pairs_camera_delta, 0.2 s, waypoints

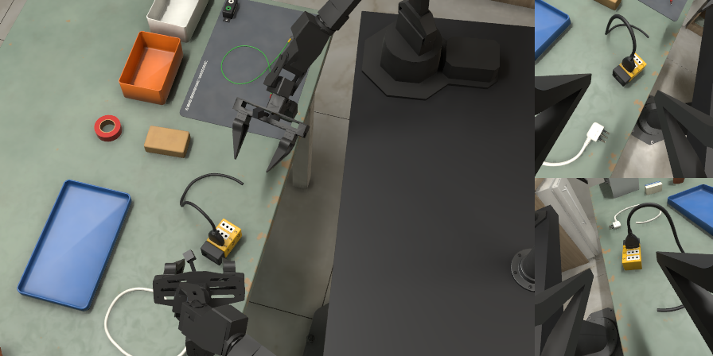R -27 -35 1469, -38 93 3, -90 -38 20, 66. L -113 154 1339, -1 -28 96, 100 -3 0, 66. Camera 1423, -3 -47 -88

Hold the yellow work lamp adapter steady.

R: position x=-11 y=+26 z=+4 rotation rx=+3.0 ry=+2.9 rz=+1.2 | L: position x=-13 y=-4 z=+28 rotation rx=-1.2 ry=+3.7 rz=+7.0
